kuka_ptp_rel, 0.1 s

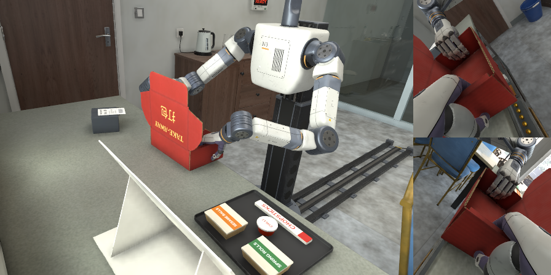R joints 37 27 -29 77 85 -84 -71, 553 -138 824, 2 21 -98, -3 98 21, 3, tips 16 43 120, 21 60 124, 5 62 123, -12 62 122, -27 67 109. L joints 32 26 -27 89 73 -83 -58, 529 118 822, 3 -12 -99, -7 99 -12, 3, tips 16 -44 120, 20 -62 124, 4 -63 123, -13 -64 121, -28 -67 109. Torso joints 676. Base. Camera 1162 823 1366, -58 -69 -44, -78 62 6

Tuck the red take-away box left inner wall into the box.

R: GRIP(0.0)
L: PTP_REL {A1 -1.02, A2 0.06, A3 1.08, A4 -0.81, A5 1.79, A6 0.79, A7 -2.12}
L: GRIP(0.4)
